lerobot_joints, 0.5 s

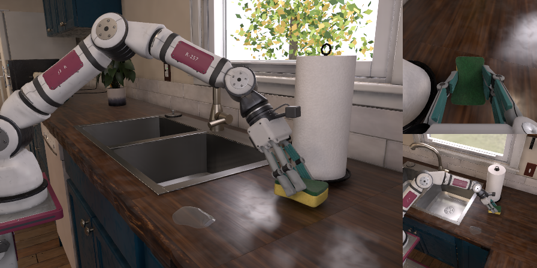R joints 24 47 -32 74 1 30 -145, 812 -570 969, 14 -61 -78, -97 -24 1, 49. Torso joints 337. Camera 306 -982 1228, 52 82 -24, 84 -54 -2
{"j1.pos": 24.4, "j2.pos": 47.5, "j3.pos": -31.5, "j4.pos": 74.1, "j5.pos": 1.1, "j6.pos": 30.0, "j7.pos": -144.9, "grip.pos": 41, "t1.pos": 336.6}

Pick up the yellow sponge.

{"j1.pos": 27.7, "j2.pos": 32.3, "j3.pos": -28.8, "j4.pos": 95.2, "j5.pos": -3.0, "j6.pos": 19.5, "j7.pos": -152.7, "grip.pos": 40, "t1.pos": 336.7}
